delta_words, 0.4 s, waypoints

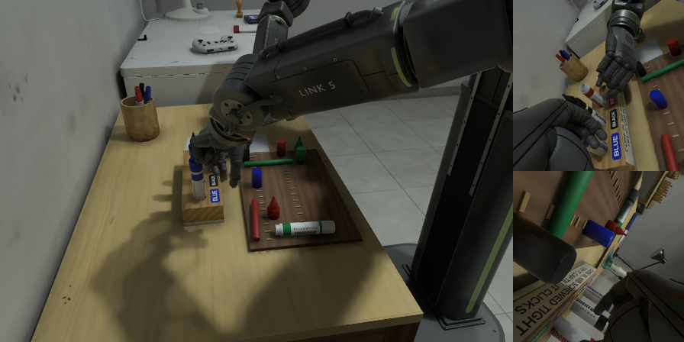R -93 367 653, -86 29 -42, 46 7 -89, 19, tips 12 17 104, 13 61 105, 6 37 62, -8 34 55, -18 33 49. L -55 338 521, -1 100 2, 55 2 -84, 31, tips 13 -17 104, 20 -61 105, 5 -61 106, -8 -34 55, -18 -33 50. Base. Camera 1195, -1 54 84, 100 1 0

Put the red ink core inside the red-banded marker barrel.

R right 52 near 49 tipaway 22 ccw 31 tipright 13 open 1t500500500i500501500m500500499r500500500l500500501 L right 0 open 1t500500500i500499500m500500500r500500500l501500499 B500500500
